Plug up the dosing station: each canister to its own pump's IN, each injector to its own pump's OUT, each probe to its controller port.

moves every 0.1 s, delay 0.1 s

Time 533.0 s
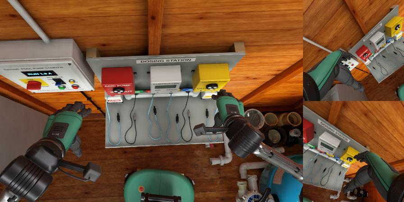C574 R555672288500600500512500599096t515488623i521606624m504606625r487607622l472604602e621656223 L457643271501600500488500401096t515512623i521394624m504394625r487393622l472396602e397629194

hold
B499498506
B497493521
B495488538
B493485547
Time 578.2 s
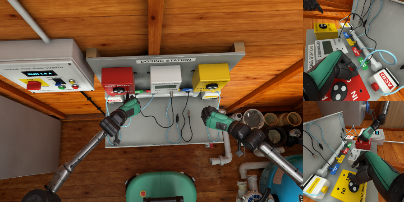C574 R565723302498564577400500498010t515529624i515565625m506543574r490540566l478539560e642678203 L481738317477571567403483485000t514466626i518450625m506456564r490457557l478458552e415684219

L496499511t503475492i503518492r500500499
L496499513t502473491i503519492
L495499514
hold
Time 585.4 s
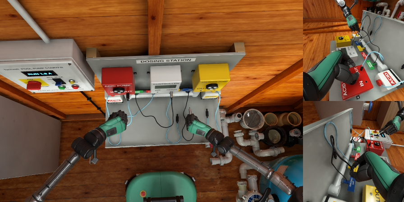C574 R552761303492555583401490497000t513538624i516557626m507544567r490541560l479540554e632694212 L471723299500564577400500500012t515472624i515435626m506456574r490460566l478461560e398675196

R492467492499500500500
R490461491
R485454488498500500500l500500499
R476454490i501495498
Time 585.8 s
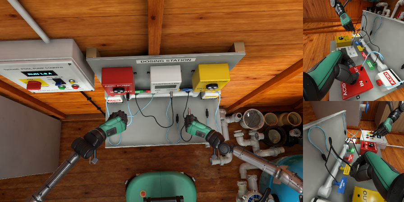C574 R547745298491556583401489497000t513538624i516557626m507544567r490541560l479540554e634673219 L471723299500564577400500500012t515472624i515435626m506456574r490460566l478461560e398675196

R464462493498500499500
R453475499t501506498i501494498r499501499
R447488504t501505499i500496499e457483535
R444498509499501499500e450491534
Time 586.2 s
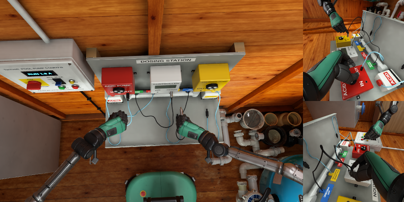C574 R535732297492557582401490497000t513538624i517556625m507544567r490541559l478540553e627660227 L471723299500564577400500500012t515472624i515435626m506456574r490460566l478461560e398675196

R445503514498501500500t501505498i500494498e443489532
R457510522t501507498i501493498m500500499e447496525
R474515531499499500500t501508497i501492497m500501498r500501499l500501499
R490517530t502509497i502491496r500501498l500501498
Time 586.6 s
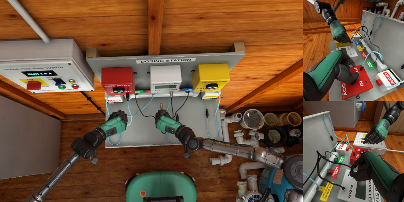C574 R514733303493559581400491498000t513538624i516556625m507544566r490542559l478540553e606656241 L471723299500564577400500500012t515472624i515435626m506456574r490460566l478461560e398675196

R498509524t502510497i502490496m500501498
R501504513t503511496i502490496m500500498r500500498
R501501505t503507498i501493498
Rt503504499i500496499m499500500r500500501
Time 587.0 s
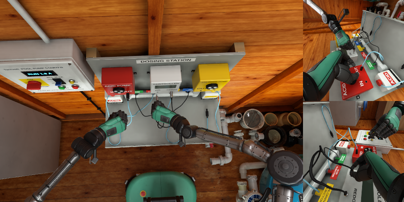C574 R511738314493560580400491497000t513539624i517556625m507545564r490543557l478541551e600662244 L471723299500564577400500500012t515472624i515435626m506456574r490460566l478461560e398675196

Rm500500502l501500501
Rm500499503r500499502l501499502
hold
hold
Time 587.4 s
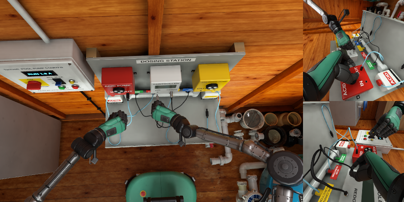C574 R511738314493560580400491497000t514538624i516557625m507545565r490542558l478541552e600662244 L471723299500564577400500500012t515472624i515435626m506456574r490460566l478461560e398675196

R500500500499502500500
R500500501499503500500
R499500501498503500500
R499500501498503500500
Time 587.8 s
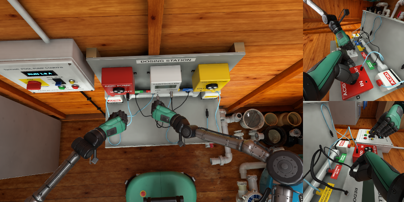C574 R512738314494560580400491500000t514538624i516557625m507544566r490542559l478540553e600661244 L471723299500564577400500500012t515472624i515435626m506456574r490460566l478461560e398675196

R499500502498502500500
R500500503e495495501
R501499503
R500499503
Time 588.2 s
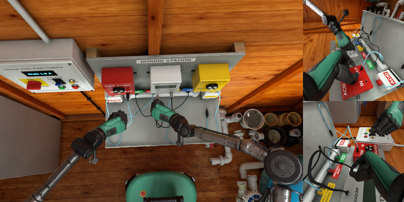C574 R511739315497562578400491503000t514538624i516557625m507544566r490542559l478540553e597659244 L471723299500564577400500500012t515472624i515435626m506456574r490460566l478461560e398675196

hold
hold
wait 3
R500500501t501507498i501493498
R499500502m500501499r500501499
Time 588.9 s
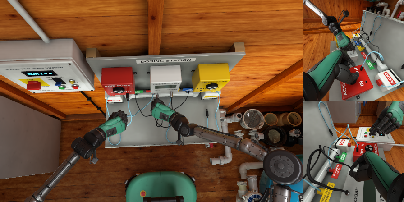C574 R511738315497562578400491503000t514538624i516557625m507544566r490542559l478540553e597659245 L471723299500564577400500500012t515472624i515435626m506456574r490460566l478461560e398675196

R499499503t501508498l500501499
R500499505m500501498
R501499506500499500500
R502499507499499500500
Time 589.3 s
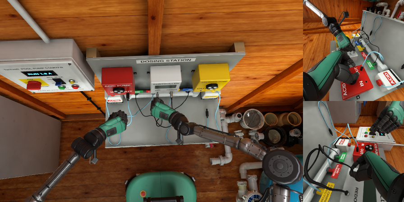C574 R511739317496562578400491502000t514539624i516556625m507545565r490542558l478541552e596660245 L471723299500564577400500500012t515472624i515435626m506456574r490460566l478461560e398675196

R502498508499499500500t501509497i501491497m500500499r500500499l500500499e499498500
R502498510t501511496i502489496r500501498e495497501
R502499511t501512495i502488495m500500499e496500501
R502499512t501514495i502486495
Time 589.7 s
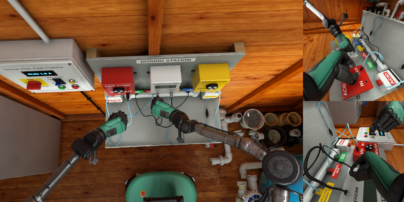C574 R511738318495564577400491501000t515539624i516556625m507545564r490543557l478541552e596659245 L471723298500563577400500500012t515472624i515435626m506456574r490460566l478461560e398675196

R502500513t500516494i502485494
R503500514t500517494
R503499514
R502501511t501517494i503485494
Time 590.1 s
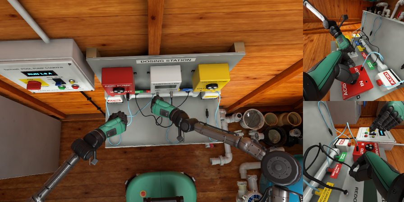C574 R512738319495564577400491500000t516539624i516555625m507545563r490543556l478541551e595659245 L471723298500563577400500500012t515472624i515435626m506456574r490460566l478461560e398675196

hold
hold
R502500511
R502500512
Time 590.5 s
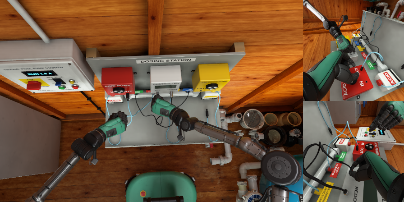C574 R512738320495564577400491500000t517539624i518555625m507545563r490543556l478541551e595660245 L471723298500563577400500500012t515472624i515435626m506456574r490460566l478461560e398675196

R503500513
R503500514e496500501
hold
hold
hold
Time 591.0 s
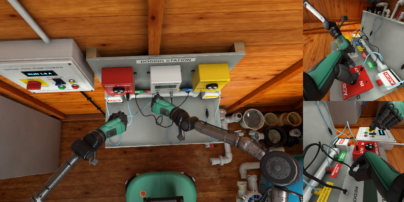C574 R512738320494564577400491500000t517539624i518555625m507545563r490543556l478541551e594659245 L471723298500563577400500500012t515472624i515435626m506456574r490460566l478461560e398675196

hold
R502500508
R501501502
R500501500
R500500498
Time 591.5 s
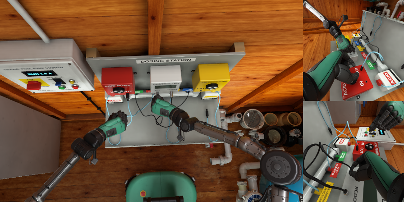C574 R512738319495563577400491501000t516539624i518556625m507545563r490543556l478541551e594658245 L471723299500563577400500500012t515472624i515435626m506456574r490460566l478461560e398675196

hold
R500500499
Rt501511496i501489496m500500499
Rt500507498i499493498
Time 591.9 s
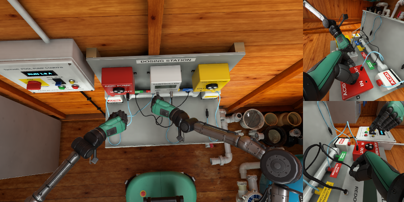C574 R512738319495563577400491501000t515539624i518556625m507545563r490543556l478541551e594657245 L471723299500564577400500500012t515472624i515435626m506456574r490460566l478461560e398675196

Ri500493498
Rm500500501
hold
R500499499
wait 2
R500499499t501506498i501494498 L495504498
R500498498t500502499i500498499 L488511496t500496499i500505499r500500499l500500499
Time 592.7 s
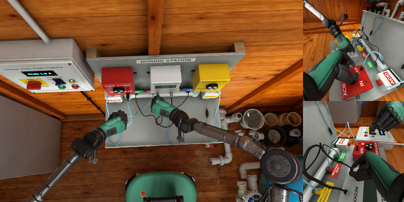C574 R512738319495563577400491501000t515538624i516556626m507545563r490543556l478541551e594657245 L471723299500564577400500500012t515472624i515435626m506456574r490460566l478461560e398675196

R500495495t500499500i500501500 L478521494500498500500t500499500i500501500r500501500l501500500
R501491490t500498500i500501500 L472530492t500496499i500505499r500500499l501500499
R502485481t500497500i500503500 L472538492500497500500t500501500i500498500r500500501l501500500
R503479473t500493500i499507500m500498503r500498503l500500501 L476543495500497500500
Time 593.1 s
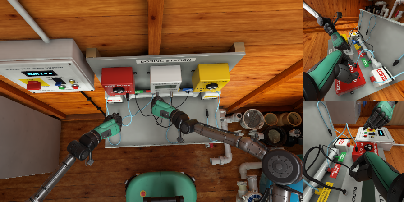C574 R512736316495563577400491501000t515537624i517557626m507545563r490543556l478541551e595652244 L462733297499564577400501498007t515469624i516438625m506456574r490460565l479461559e397676191

R502474468500498497500t500492500i498508500m500500504r500499503l501498505e496453490 L485548498500497500500t500502501
R502475467499497494500i499506500m499500505r500498506l500499504e480442486 L494550501500497500500
R502480475499498493500m500500503e475448485 L501551503500497500500
R502488484499499494500m500500502l501499503e480466488 L504550505500497500500
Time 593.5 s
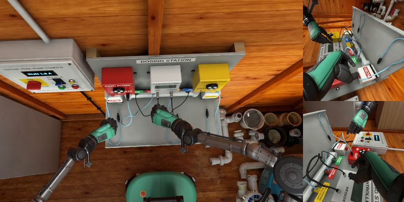C574 R512727304496563577400495499010t515530624i515564625m507545567r490542560l478540555e593637241 L457750297496564577400502494010t515471624i516436625m506456574r490460566l479461559e399683192

R501494493m500500502r500500502l501499503e489483493 L508545505500497500500
Rr500500502l501499503 L511538505500497500500
Rm500500502r500500502 L510527504
Rm500500502r500500502l500500502 L507516503
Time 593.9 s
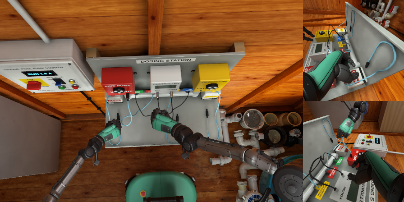C574 R513724300498564576400500498011t515529624i515565625m507544570r490541564l479539558e587629238 L460769299494564576401502490010t515471624i516436625m506456574r490460566l479461559e405696195

Rm500500502l500500501 L503507501
Rm500500502r500499501
hold
Rm500500502
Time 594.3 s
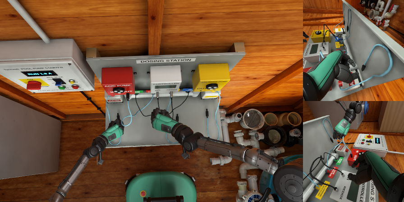C574 R513724300498564576400500498011t515529624i515565625m507544572r490541565l478539560e587628238 L462774300493564577401502489010t515471624i516436625m506456574r490460566l479461559e408700196

hold
hold
hold
L502503503
L504508505
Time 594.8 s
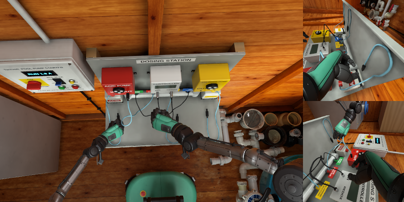C574 R513724300498565576400500498011t515529624i515565625m507544574r490540566l478539560e587628238 L462774300493564577401502489010t515471624i516436625m506456574r490460566l479461559e408700196

L506515508500499501500
L506520508e515516507
L505519506e515517503
L502514501e511513499
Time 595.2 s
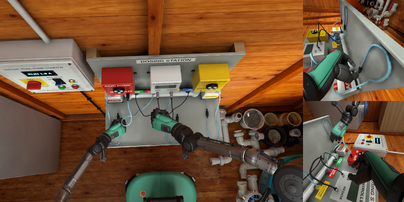C574 R513724300498565576400500498011t515529624i515565625m507544574r490540566l478539560e587628238 L464780303492564577401501488010t515471624i516436625m506456574r490460566l479461559e412705198

L500507499e505507498
L499501500501500500500e501502499
hold
L500500500
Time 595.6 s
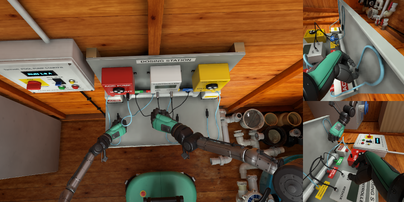C574 R513724300498564576400500498011t515529624i515565625m507544574r490540566l478539560e587628238 L464783303492563577401502488010t515471624i516436625m506456574r490460566l479461559e415709197

hold
hold
hold
L501502500500500498500t500496500i500501500
L500504499500500496500t500494500i500503500
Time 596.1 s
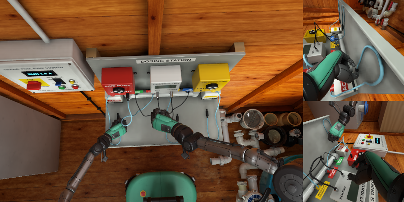C574 R513724300498564576400500498011t515529624i515565625m507544574r490540566l478539560e587628238 L464783303492563577401502489010t515471624i516436625m506456574r490460566l479461559e416710197

L500505498501500495500
L499503499501500495500t500495500i500504500
L500502499501501495500t501495500i500504500
L500501500501501495500t502494500
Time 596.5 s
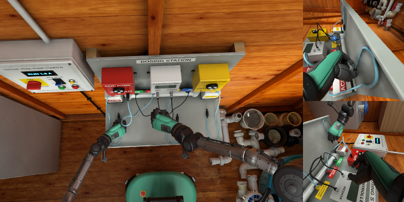C574 R513724300498564576400500498011t515529624i515565625m507544574r490540566l478539560e587628238 L464784303496563578401508488004t513466625i516439625m506456574r490460566l479461559e418714194

R500500500 Lt502494499i500504500
L501499500t503496498i500502499
Lt503492497i501507498m500500498r500500498l500499499
Lt502492497i501508497m500500497r500500497l500500497
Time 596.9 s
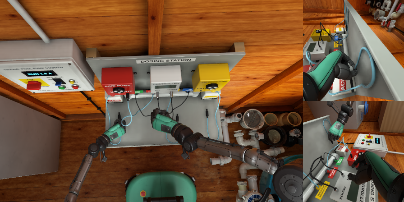C574 R513724300498565576400500498011t515529624i515565625m507544574r490540566l478539560e587628238 L464784303499563578401512489000t513462624i516442625m506456574r490460566l479461559e420716193

Lt501494499i501506499m500500497
Lt502496499i501504499m500500497r500500497l500500497
L499499500m500500497r500500497
L498493499500500499500t501495499m500500497l500499498
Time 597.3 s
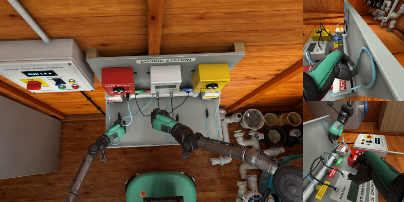C574 R513724300498564576400500498011t515529624i515565625m507544574r490540566l478539560e587628238 L465784303499563578401512489000t514461624i516442625m506456571r490460563l479461557e420715193

L495486497500500498500t501495499m500500497r500499498
L487475493500501493500
L480466489500502489500
L481456491500503487500t501495498i500505498r500499499l500499499
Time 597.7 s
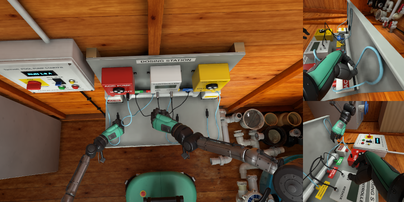C574 R513724300498565576400500498011t515529624i515565625m507544574r490540566l478539560e587628238 L462779302502563578402517490000t515461624i516442625m507456567r490459560l478460555e416713191

L487449496500503486500t501493498i500506498m500500499e487488487
L493446502500503486500t501492498i501507498m500500498r500499498l500499498e491491492
L498447505500503487500t501491497i501508497m500500497r500499498e492491497
L503448510500502486500t502490497i502510497r500499497l500499498e494491504
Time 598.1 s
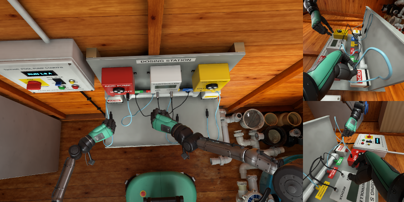C574 R513724300498564576400500498011t515529624i515565625m507544574r490540566l478539560e587628238 L456759299518562577407535493000t514461624i516442625m507456566r490458559l478459553e410708185

L507451515500502486500t502489496i502511496m500499498e498494510
L513464521500503486500e507503520
L517479526500503488500r499499499e514510526
L513491524500502492500m500500499e514509524
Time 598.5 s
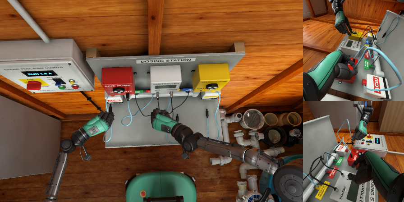C574 R513724300498564576400500498011t515529624i515565625m507544574r490540566l478539560e587628238 L459739305532558575415552496000t515460624i516443625m507455564r490457557l478458552e410706189

L506496518t501493498i501507498
L501498509500500499500t501496499i500504499m500501500r500500501
Lm500501502r500501502l501501501
L500500499m500501503l501501502
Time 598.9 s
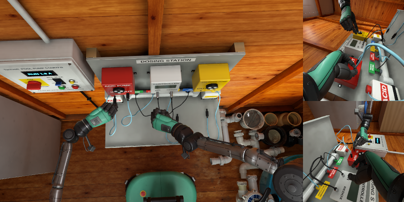C574 R513724300498565576400500498011t515529624i515565625m507544574r490540566l478539560e587628238 L464737313538556574419558498000t515461624i516442625m507455563r490457556l478458551e414708197

Lt501495498r500501502
hold
L500500500
hold
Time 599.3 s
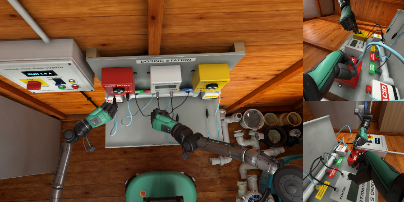C574 R513724300498564576400500498011t515529624i515565625m507544574r490540566l478539560e587628238 L464737312538556574419558498000t515461624i516442625m507456566r490458559l478459553e414709197

hold
hold
L499500500
L498501500501501500500
L498501500
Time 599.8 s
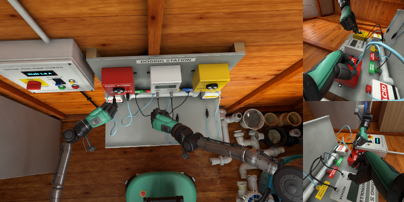C574 R513724300498564576400500498011t515529624i515565625m507544574r490540566l478539560e587628238 L463737312538556574419558498000t515461624i516442625m507456566r490458559l478459553e414709197

L498501501500501500500
L499500501500501500500
L499500502
L500499503
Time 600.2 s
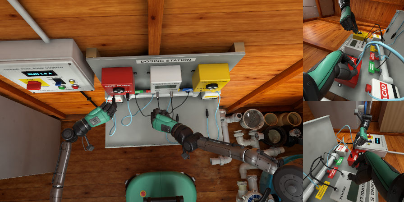C574 R513724300498565576400500498011t515529624i515565625m507544574r490540566l478539560e587628238 L463737313539555574419558499000t515461624i516442625m507456566r490458559l478459553e415709197

hold
L500500501
hold
hold
hold
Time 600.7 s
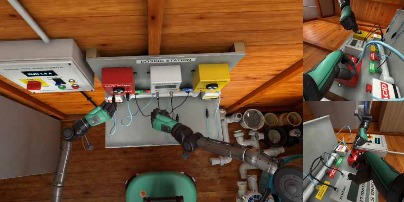C574 R513724300498564576400500498011t515529624i515565625m507544574r490540566l478539560e587628238 L463737314539555574419558499000t515461624i516442625m507456566r490458559l478459553e416709198

hold
L500499501t501493498i501507498
L500499503t501492498m500500499r500500499l500500499
L501500504
L501500505i501507498r500499498
L500499506500501500500
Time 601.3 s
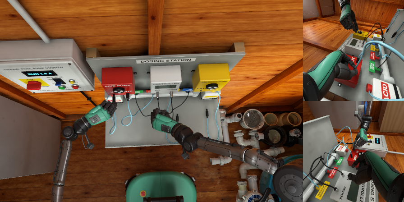C574 R513724300498564576400500498011t515529624i515565625m507544574r490540566l478539560e587628238 L463737315539555574419558499000t515461624i516442625m507456565r490458558l478459553e416709199

L499499506
L499499506m500499499l500499499
L498499507t501490497i502509497m500499498r500500499
L498500507t501488496i502511496
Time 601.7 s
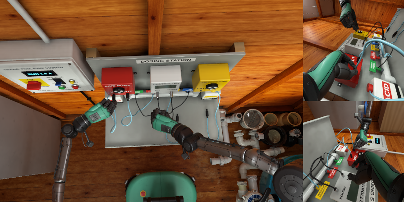C574 R513724300498564576400500498011t515529624i515565625m507544574r490540566l478539560e587628238 L463737317540555573419558500000t516460624i516443625m507455564r490457557l478458552e418709203

L498500508t501487495i502513495
L499500509t501485495i502514495
L498500510t500484494i502516494
L498500511t500483493
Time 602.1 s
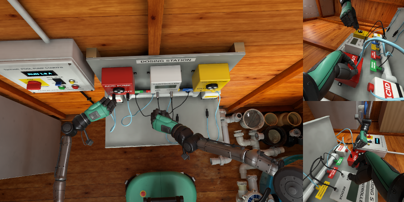C574 R513724300498564577400500498011t515529624i515565625m507544574r490540566l478539560e587628238 L463737318540555573419558501000t517460624i517443625m507455563r490457557l478458551e419709204

L498500511
L497500510500499500500
L497500510
hold
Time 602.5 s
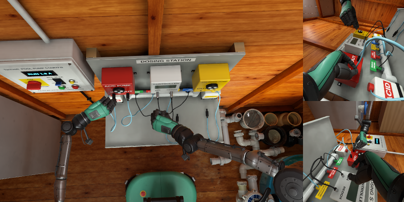C574 R513723299498564577400500498011t515529624i515565625m507544574r490540566l478539560e587628238 L463737319541556572419558501000t517460624i516443625m507455563r490457557l478458551e420709206

hold
L499500505
L500500501
L501500499
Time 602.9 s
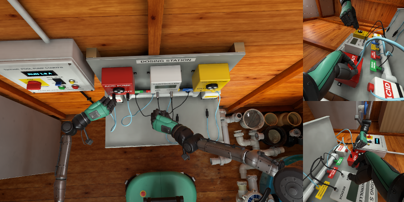C574 R513724299498564577400500498011t515529624i515565625m507544574r490540566l478539560e587628238 L463737319541556573419558501000t517460624i516443625m507455563r490457557l478458551e420709205

L501500498
hold
hold
Lt501488496i502511496r500499499l501500499
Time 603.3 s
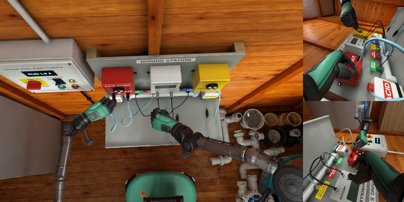C574 R513724300498565576400500498011t515529624i515565625m507544574r490540566l478539560e587628238 L463737318540555573419558500000t515460624i516443625m507455563r490457557l478458551e419709204

Lt500493498i501507498
R501500500t501501500i500499500
R508501500 Lt500497498i500504498m500500502r500501502l500501501
R518502500t500501500e521506500 L500498499t500504499i500497499m500502504r500501504l501502505
R533505500e539512498 L498495496t500510500i499493500m499501509r500504507l501503506
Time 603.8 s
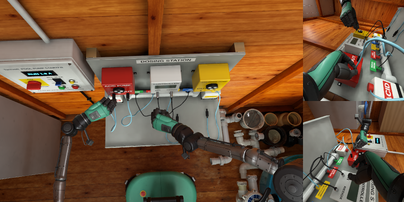C574 R514724300498564576400500498010t515529624i516565625m507544574r490540566l478539560e588629238 L463737318540555573419558500000t515461624i516443626m507455563r490457556l478458551e419709203

R545507500500501500500e552517494 L497491490t500510500i499493500m499501505r500502508l501502507e489493490
R552509499e557522489 L498486482500500502500t500508501m500500503
R553507500e557523483 L500482476500500504500t500503500m500500502
R553509500500501500500e554523478 L509482477501500510500
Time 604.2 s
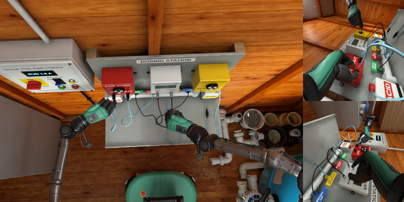C574 R533727300499564577400500499010t515530624i516564625m507544574r490540566l478539560e614637232 L461733313539556573418557500010t515471624i515436625m506456570r490460565l479461559e412705197

R553511500e550525474 L518484482501500516500m500500502r500500501
R552516502500501500500e545529473 L528487487501500519500m500500502
R550521504500501500500e539534473 L533489490501499520500m500500502
R546526505e533540473 L535489492501499520500
